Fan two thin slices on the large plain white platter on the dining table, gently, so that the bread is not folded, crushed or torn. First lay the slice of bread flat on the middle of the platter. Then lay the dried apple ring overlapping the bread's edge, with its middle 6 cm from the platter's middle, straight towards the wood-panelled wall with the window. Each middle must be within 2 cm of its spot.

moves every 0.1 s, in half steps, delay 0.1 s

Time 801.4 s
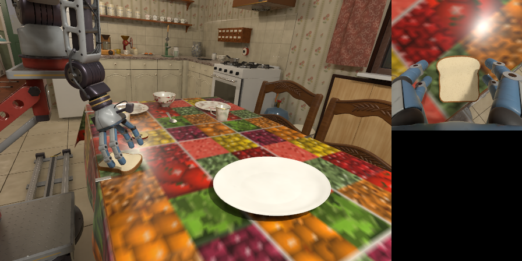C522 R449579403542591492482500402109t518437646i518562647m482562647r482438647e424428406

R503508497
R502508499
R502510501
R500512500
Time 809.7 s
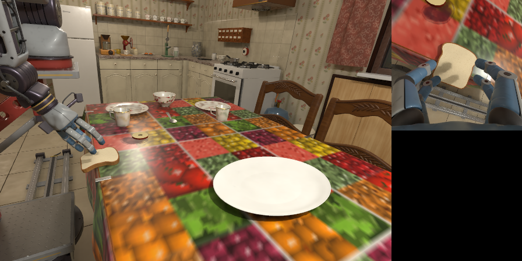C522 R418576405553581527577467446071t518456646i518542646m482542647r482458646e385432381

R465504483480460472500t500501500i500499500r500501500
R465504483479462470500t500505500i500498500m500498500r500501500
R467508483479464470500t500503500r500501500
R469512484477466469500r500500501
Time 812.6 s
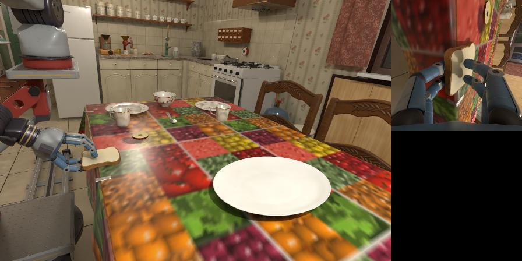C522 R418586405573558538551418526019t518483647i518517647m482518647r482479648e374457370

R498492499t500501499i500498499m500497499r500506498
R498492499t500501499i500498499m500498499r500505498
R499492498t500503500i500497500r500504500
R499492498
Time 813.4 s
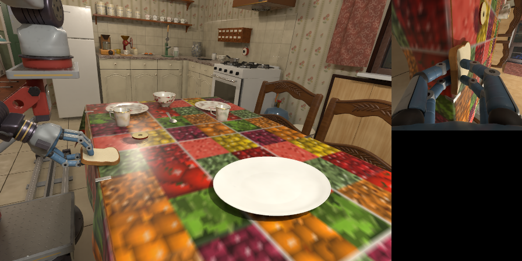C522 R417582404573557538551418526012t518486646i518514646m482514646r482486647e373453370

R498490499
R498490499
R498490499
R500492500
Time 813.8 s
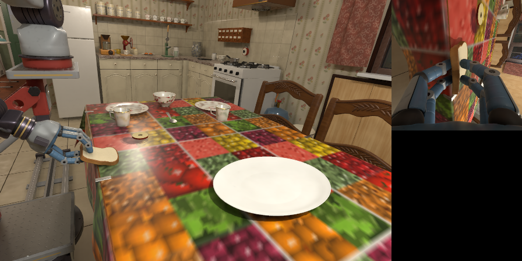C522 R417580404573557538551418526012t518486646i518514646m482514646r482486647e372451371

hold
R500498500
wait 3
R502498501t500501500m500499500
Ri500499500r500501499
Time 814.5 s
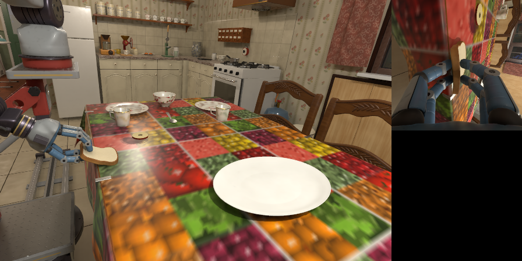C522 R417579404573557538551418526012t518486646i518514646m482514646r482486647e373450371

R502498501
R502496501m500499500
Rt500501500
R500498500m500499500r500501500
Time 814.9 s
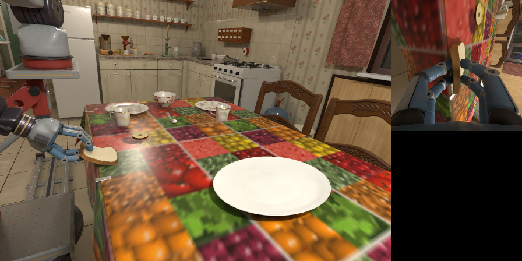C522 R418579404573557538551418526011t518486646i518513646m482513646r482487646e373449371

R502498501i500499500
R502496501m500499500
hold
Rt500501500
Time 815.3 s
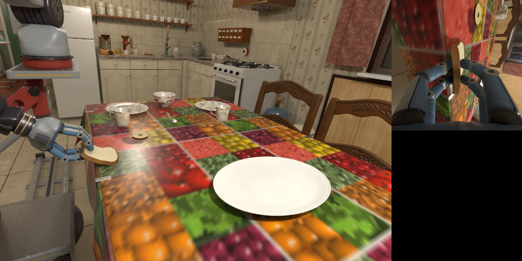C522 R418578405573557538551418526010t518487646i518513646m482512646r482487646e373449372

Rm500499500r500501500
Ri500499500
Rm500498500r500502500
R503494503497500503500t500501500i500498500
R511488507496500507500
R520478509493500513500
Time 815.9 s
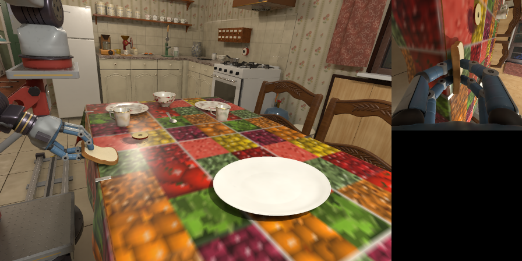C522 R419577405571560537553420527008t518488646i518512646m482511646r482488646e375446373

R527470513492500516500t500501500
R533464517489500518500
R537464518489500520500
R539466518491500518500
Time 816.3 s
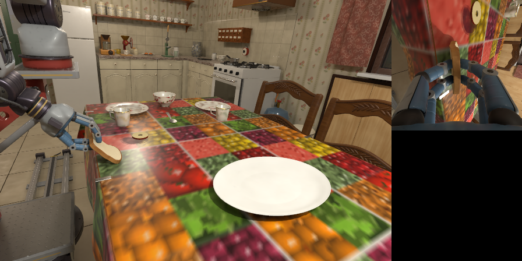C522 R425570409562571532563430533007t518488647i518511646m482511646r482488646e388432382

R539466518492500516500
R534460519492500514500
R529454516492500514500
R522450510495500513500
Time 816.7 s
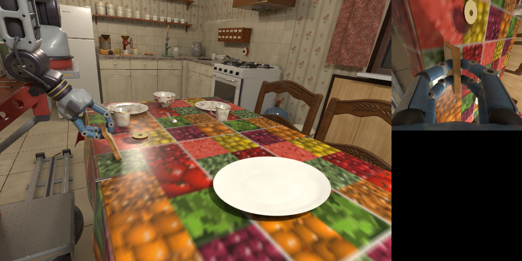C522 R432562412553580527571440537007t518488647i518511646m482511646r482488646e398418395

R516450508496500509500
R511460505496500507500
R507474504
R504488501499500502500
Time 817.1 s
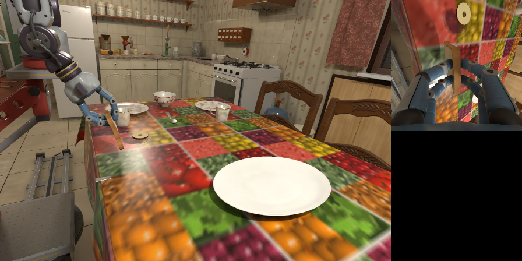C522 R435554414549584525574445538007t518488647i518511646m482511646r482488646e399407405

hold
hold
hold
hold
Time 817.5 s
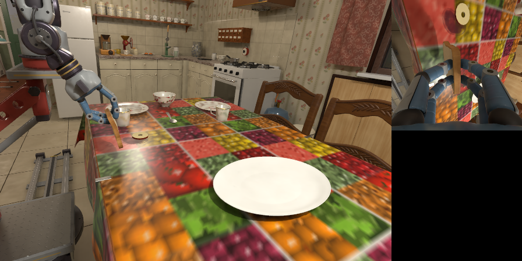C522 R435553414549584525575446538007t518488647i518511646m482511646r482488646e399407405

hold
hold
hold
hold
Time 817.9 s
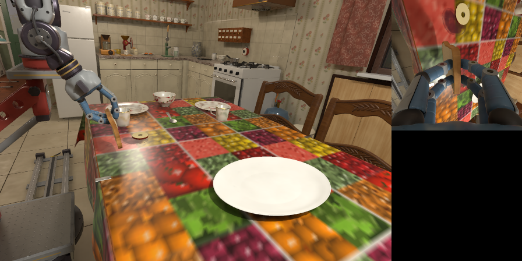C522 R435553414549584525575446538007t518488647i518511646m482511646r482488646e399407405

hold
hold
hold
hold
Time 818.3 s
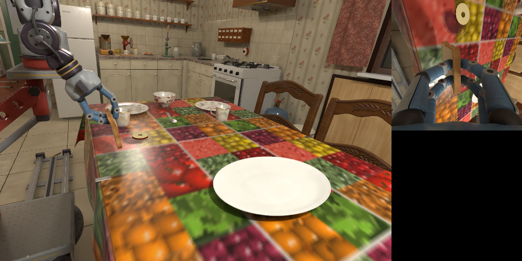C522 R435553414549584525575446538007t518488647i518511646m482511646r482488646e399407405

hold
B500497500
B500489500
B500478500
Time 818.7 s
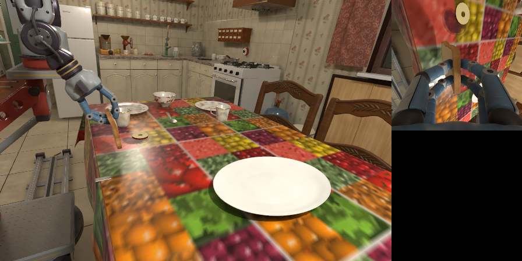C522 R435553412549584525574446538007t518488647i518511646m482511646r482488646e400407404

B500467500
B501458500
B501450500
B500443501
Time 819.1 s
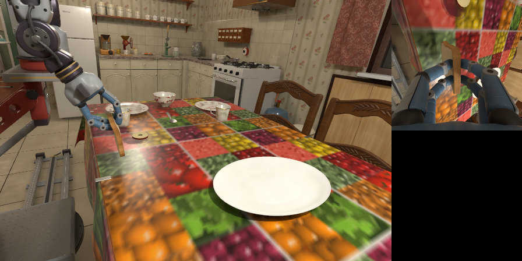C522 R444553397549584525575446538007t518488647i518511646m482511646r482488646e408407388

B500438501
B500435500
B501433500
B501432500
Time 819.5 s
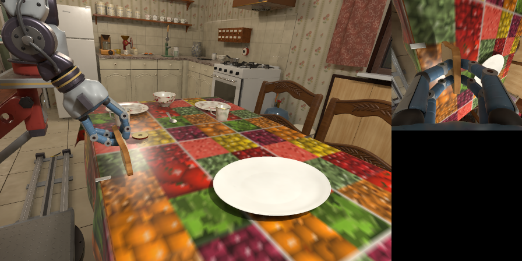C522 R456553372549584525574445539007t518488647i518511646m482511646r482488646e421407364

B500433500
B500436500
B500441501
B501448501
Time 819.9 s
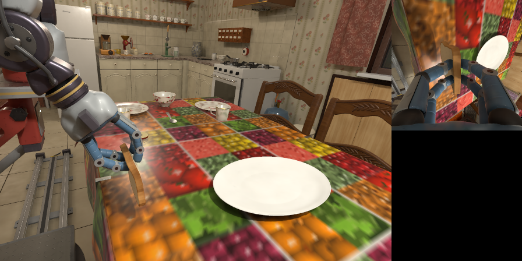C522 R469553347549584525574445539007t518488647i518511646m482511646r482488646e434407339

B501455500
B500463500
B500472500
B500483500
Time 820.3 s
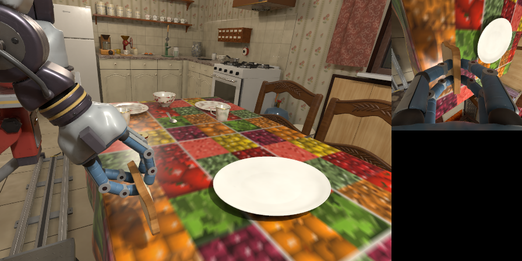C522 R477553333548584525574446539007t518488647i518511646m482511646r482488646e442407324

hold
hold
hold
hold
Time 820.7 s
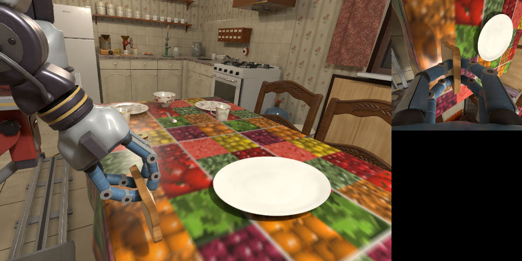C522 R477553331549584525574446539007t518488647i518511646m482511646r482488646e442407323

hold
hold
R513500507500502500500
R529500516500504500500
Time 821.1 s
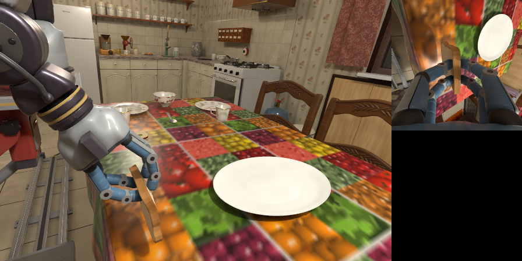C522 R478553332549584525575445538007t518488647i518511646m482511646r482488646e443407323

R552500530500506500500
R570500541500508500500
R582502549500508500500
R584502549500510500500
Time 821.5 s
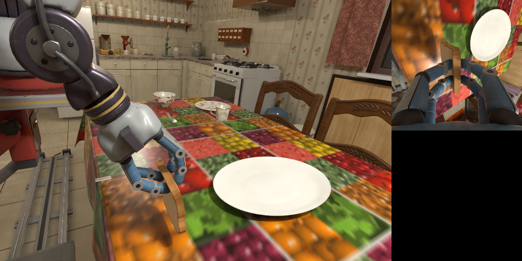C522 R492554340549584522577446534007t518488647i518511646m482511646r482488646e455407332

R586500552500510500500
R586500552500510500500
R586500550500510500500
R586502550500510500500
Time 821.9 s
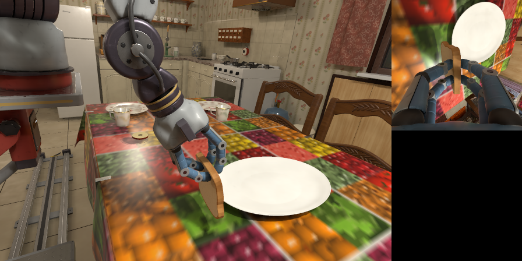C522 R511554351550584518579446528007t518488647i518511646m482511646r482488646e467408347

R586502550500510500500
R586502550501510498500
R584500549499510498500
R586500552498510499500
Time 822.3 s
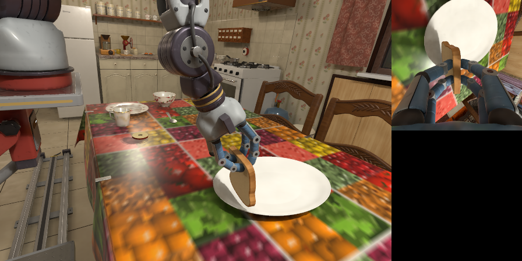C522 R530554361552584514581446522007t518488647i518511646m482511646r482488646e476410360

R586500552500510500500
R586500550501510498500
R586500550501510498500
R586502550500510500500
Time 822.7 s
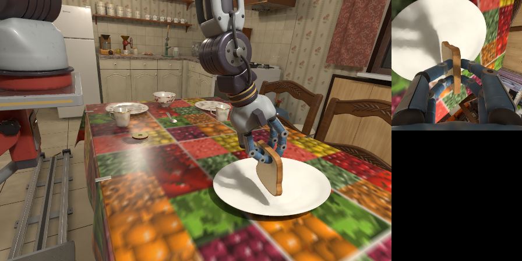C522 R549554372553584510583446516007t518488647i518511646m482511646r482488646e483414372

R581504546500508500500
R572510542501508498500
R550522530501506498500
R526534517
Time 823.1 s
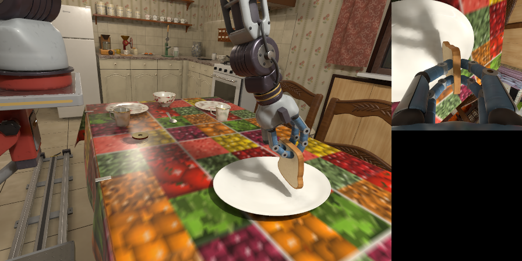C522 R564557381554584507583446511007t518488647i518511646m482511646r482488646e489420380

R501540504499502496500
R484538500500500494500
R470532496502500492500
R464528495503500490500
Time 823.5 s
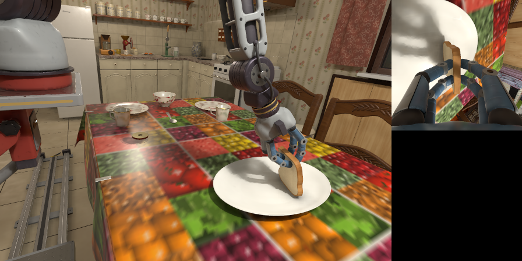C522 R561565381557582507581443510007t518488647i518511646m482511646r482488646e492426380

R462528494501500490500
R466530495500500492500
R470532496502500492500
R476532498502500494500
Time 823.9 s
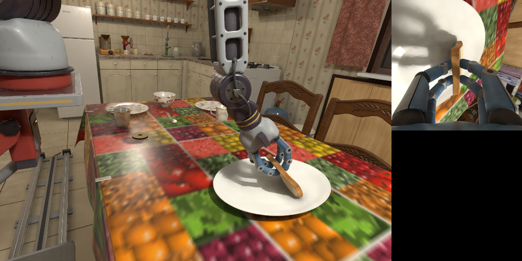C522 R554571380562578508578438510007t518488647i518511646m482511646r482488646e494431378

R480530499502500494500
R484530498502500494500
R486528498500500494500
R488526499
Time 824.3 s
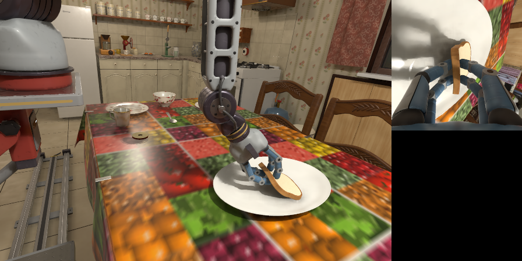C522 R551578380565575508575434510007t518488647i518511646m482511646r482488646e497437376

R490520499501500498500
R494512498501500498500
R498506499501500498500
hold
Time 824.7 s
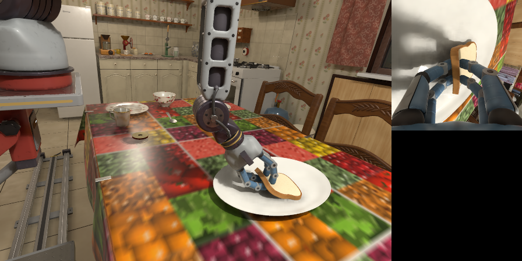C522 R549581380566574508574433510007t518488647i518511646m482511646r482488646e498440375

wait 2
Ri500501500m500501500r500499500
Rt500497500i500504500m500504500r500496500
Rt500493500i500507500m500508500r500493500
Rt500492500i500508500m500508500r500493500
hold
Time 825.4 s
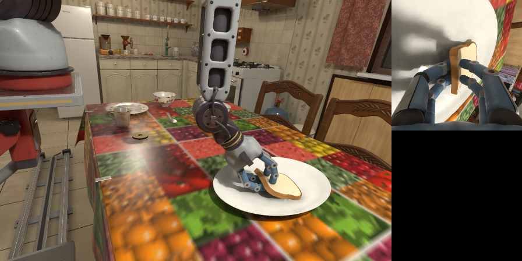C522 R549581380566574509574433510016t518484647i518515646m482515646r482484646e498440375

hold
hold
hold
R496500499499500502500
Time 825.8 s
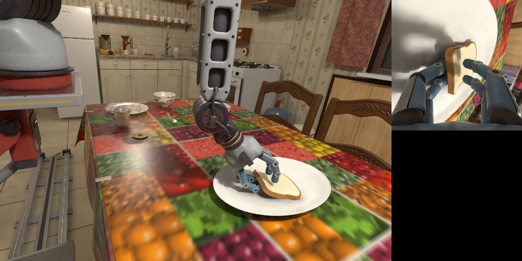C522 R549581380566574509574433510024t518480647i518520646m482520646r482480646e498440375

R492500498500500508500
R486498498498500516500
R480498497496500522500
R478492496496500524500
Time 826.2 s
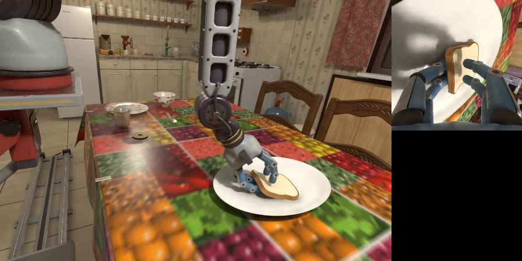C522 R546581379559581508580441510024t518480647i518520646m482520646r482480646e497437376

R478484496496500524500
R480470497497500520500
R484456498498500516500
R488452499498500514500
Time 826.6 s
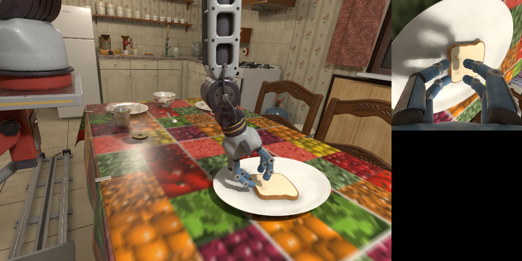C522 R541575379546588506588453511024t518480647i518520646m482520646r482480646e493427377

R492462500499500510500
R496478499
R498492499499500502500
hold
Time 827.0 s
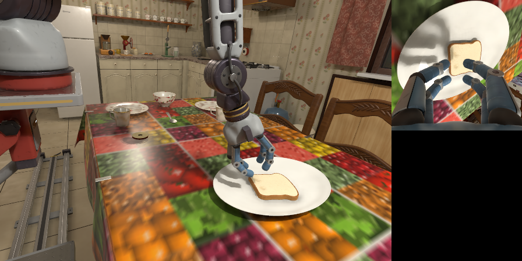C522 R540569378542591505590458512024t518480647i518520646m482520646r482480646e489422378

R500500500
hold
R494500507t500497500i500504500m500504500r500496500
R483500518499500502500t500493500i500507500m500507500r500493500
R463500538499498504500t500490500i500510500m500510500r500490500
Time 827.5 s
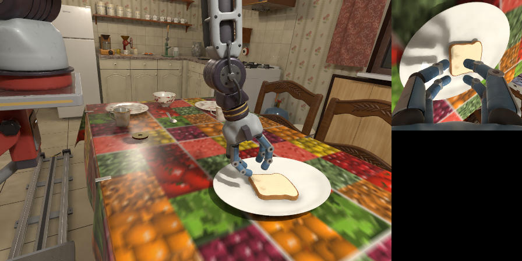C522 R538569380541591505590458512030t518477647i518523646m482522646r482478646e489421379

R439502558500496506500t500489500i500511500m500512500r500488500
R424502575500496508500t500489500i500512500m500512500r500488500
R416502583500494508500t500489500i500512500m500512500r500488500
R411504586500494508500t500488500i500512500m500512500r500488500
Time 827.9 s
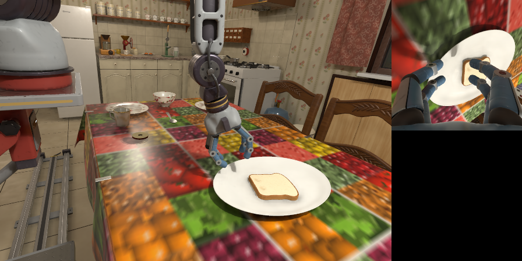C522 R523570395536593506592463515056t518464647i518536647m482536647r482464646e488418391

R411504586500494508500t500491500i500510500m500510500r500490500
R411502586499494510500
R411502586499494510500i500503500
R411502586500494508500
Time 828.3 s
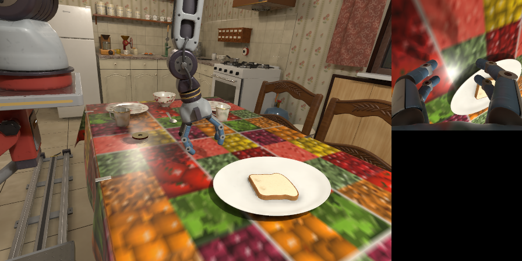C522 R503570414530595507593469519074t518455647i518545647m482545647r482455647e485416409

R412504584500496508500
R411504580499496510500
R407504577497494512500
R406504573495494513500
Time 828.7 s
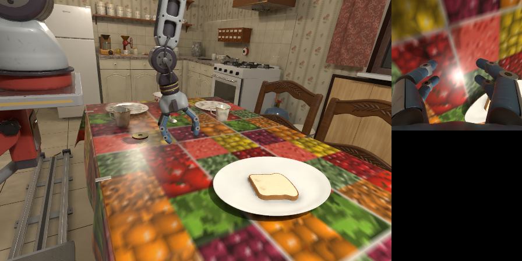C522 R484571431524597506594476523074t518455647i518545647m482545647r482455646e477416431

R406506568495496513500
R407506564495496511500
R407506564496496514500
R416512561496496514500
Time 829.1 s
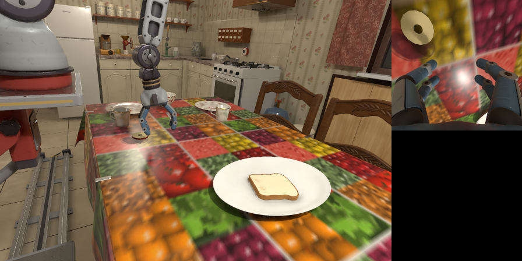C522 R463572445515599503595485527075t518455647i518545647m482546647r482455646e462417452

R429520552496496514500
R442528541498496516500
R454534531498498516500
R467532522498498514500
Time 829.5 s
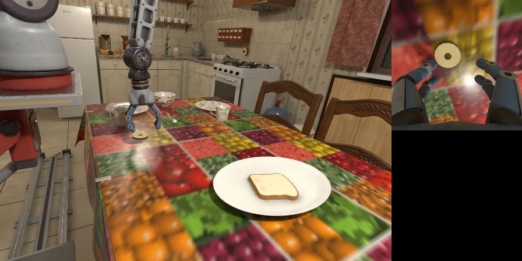C522 R449578455504600500596496529075t518455647i518545647m482546647r482455646e454422463

R480522513
R490512506501500504500
hold
hold
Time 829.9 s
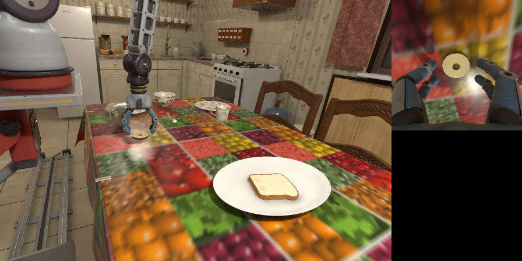C522 R446581456500600500596500529075t518455647i518545647m482546647r482455646e453425466

R500500500
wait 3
R499500502
hold
hold
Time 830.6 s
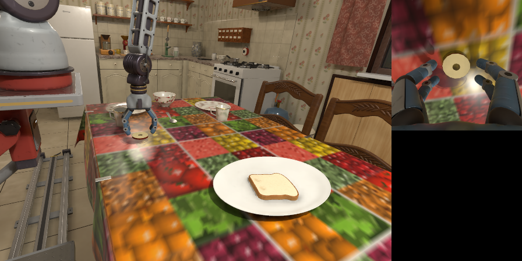C522 R446581457500600500596500529075t518455647i518545647m482546647r482455646e453425466

hold
R500502500
R502506499
R503508497499498502500
R503508497
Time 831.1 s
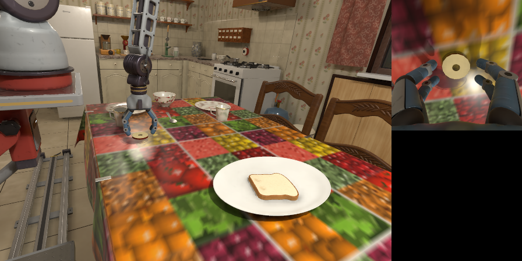C522 R447582456500600500595500530075t518455647i518545647m482546647r482455646e454426466

R501510498
R500510500
R500512500
R500512500
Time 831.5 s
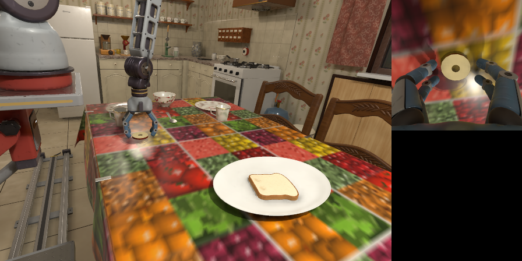C522 R447584456499600500595501530075t518455647i518545647m482546647r482455646e455429467

R500512500
R500510500
R500500500
hold
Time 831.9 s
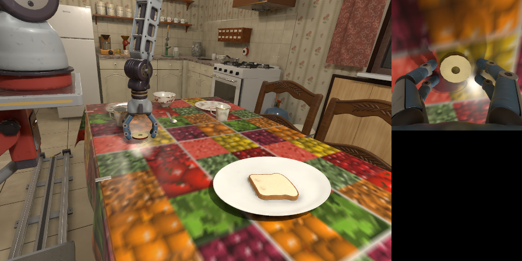C522 R447586456500600500595500530075t518455647i518546647m482546646r482454646e455430467

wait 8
Rm500499500
hold
hold
hold
Rt500503500i500496500m500496500r500504500
Rt500507500i500493500m500493500r500507500
Rt500510500i500490500m500490500r500510500
Rt500511500i500489500m500488500r500511500
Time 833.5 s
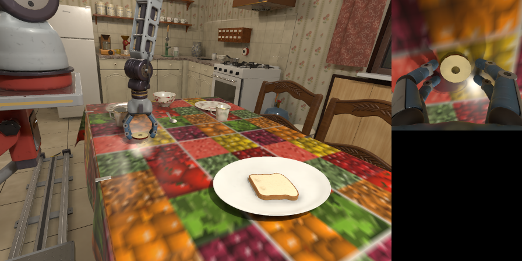C522 R447586456500600500595500530063t518461647i518540647m482540646r482460646e456430467

Rt500511500i500488500m500488500r500512500
Rt500504500i500496500m500496500r500504500
Rt500504499i500493499m500494499r500506499
Rt500507498i500489498m500490498r500510498
R500500500t500510498i500486497m500487497r500513497
Rt500509498
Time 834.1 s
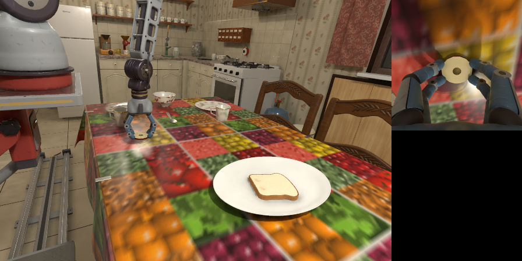C522 R447586456499600500595501530045t519470646i518531646m482531646r482470646e456430467

Rt500506498i500490498m500491498r500509498
R500500500t500503499i500495499m500496500r500503500
R500500500i500495499m500496500r500505499
R500498500t500501500i500494499m500495499r500507499
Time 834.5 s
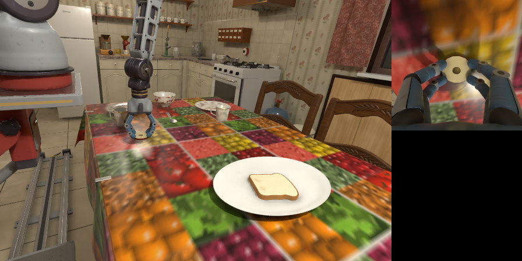C522 R447585456499600500595501530038t519474645i518528646m482528646r482471646e455429467

R498494499t500502499i500492498m500493498r500508498
R498488499t500504499i500491498m500492498r500510498
R502484499
R507480496
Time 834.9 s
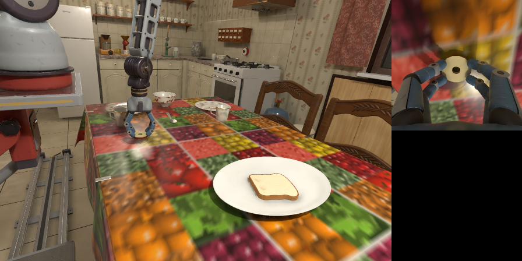C522 R447583456499600500595501530038t519474645i518527646m482527645r482471646e455427466

R517470492500502500500
R526456486
R546454475500502500500
R565464463500502500500
